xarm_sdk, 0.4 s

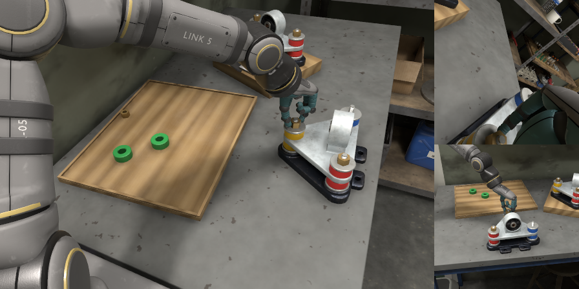R 547 -147 94, 1 0 -100, 79 -61 0, 10, tips 14 22 105, 13 53 106, 6 37 58. Base. Camera 12 -246 516, 66 34 -67, 41 -91 -6
arm.set_servo_cartesian([546.8, -147.4, 94.3, 179.9, -0.4, 52.3])
arm.set_gripper_position(109)
arm.move_thumb(13.9, 22.4, 104.9)
arm.move_index(13.0, 53.3, 105.7)
arm.move_middle(5.8, 37.5, 58.3)
base.move(0.0, 0.0, 0.0)

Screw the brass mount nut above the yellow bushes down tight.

arm.set_servo_cartesian([546.8, -147.5, 94.3, 179.9, -0.4, 52.3])
arm.set_gripper_position(86)
arm.move_thumb(-0.2, 25.3, 104.9)
arm.move_index(25.1, 50.8, 105.7)
arm.move_middle(5.8, 37.4, 57.5)
base.move(-0.1, 0.0, 0.0)
